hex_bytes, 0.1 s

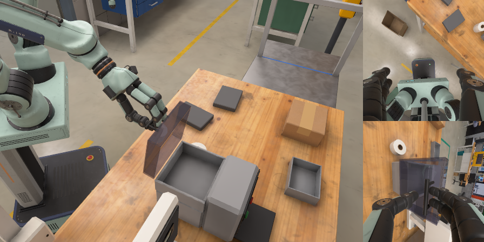R -63 503 526, 66 67 -34, 60 -74 -30, 23, tips 0 -23 176, 15 21 178, -15 24 178. L -266 339 1049, 0 100 0, 31 0 -95, 152, tips 0 92 177, 15 -91 178, -15 -91 178. Camera 805, 2 69 72, 100 -3 0

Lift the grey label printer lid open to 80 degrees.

8007FF7A2800800800C6C8007D080080082C8018008337FC800800800800800800000800800800800800800800800800
